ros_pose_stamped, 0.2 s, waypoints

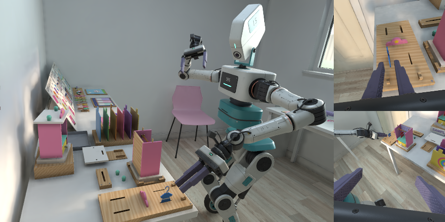R 346 -81 1178, 23 73 -64, 77 -54 -35, 128. L 554 565 830, 78 17 -60, 21 -98 0, 24. Base. Camera 784 1212 1305, -22 -93 -29, -98 20 9
right_pose: {position: {x: 0.3456, y: -0.0813, z: 1.1782}, orientation: {x: -0.834, y: -0.353, z: -0.273, w: 0.324}}
right_gripper: {position: 0.1280}
left_pose: {position: {x: 0.5542, y: 0.5645, z: 0.8301}, orientation: {x: -0.891, y: -0.094, z: -0.442, w: 0.047}}
left_gripper: {position: 0.0242}
base: {forward: 0.0000, left: 0.0000, turn_left: 0.000}

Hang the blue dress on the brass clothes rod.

right_pose: {position: {x: 0.3456, y: -0.0812, z: 1.1781}, orientation: {x: -0.834, y: -0.353, z: -0.273, w: 0.324}}
left_pose: {position: {x: 0.5670, y: 0.5683, z: 0.8201}, orientation: {x: -0.891, y: -0.095, z: -0.442, w: 0.048}}
base: {forward: 0.0002, left: 0.0000, turn_left: 0.000}
